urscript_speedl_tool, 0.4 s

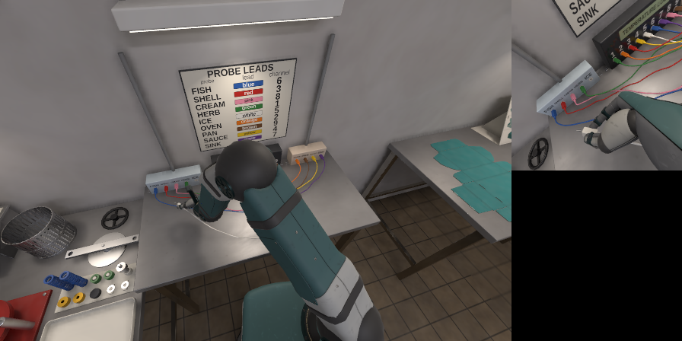R -294 699 437, -90 43 5, 32 58 75, 1, tips 16 35 124, 17 57 126, 7 45 63. Base. Head 0 48. Camera 1661, 0 74 67, 100 0 0

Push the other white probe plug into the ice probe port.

speedl(in_tool([0.044, 0.095, -0.012, -0.12, 0.36, 0.61]), a=5)
rq_move(255)
set_thumb([0.002, 0.020, -0.013])
set_index([0.003, -0.021, -0.013])
set_middle([0.000, 0.000, 0.000])
set_base([0.000, 0.000, 0.000])
set_head([0.00, 0.00])
